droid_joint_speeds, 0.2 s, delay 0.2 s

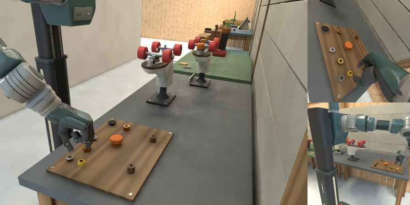R joints 76 83 -113 77 147 -36 -84, 442 -486 824, 1 0 -100, 77 63 1, 17, tips 15 24 125, 15 69 125, 6 43 74, -10 40 66, -22 39 60. Torso joints 733. Base. Camera 814 -921 1199, -32 86 -40, 93 36 5

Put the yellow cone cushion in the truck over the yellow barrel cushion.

[-0.12, -0.07, 0.01, -0.07, 0.15, 0.05, -0.13, 0.82, 0.000, 0.000, 0.000, 0.000, 0.000, 0.000, 0.000, 0.000, 0.000, 0.000, 0.000, 0.000, 0.000, 0.000, 0.000, 0.000, 0.000, 0.000, 0.00]
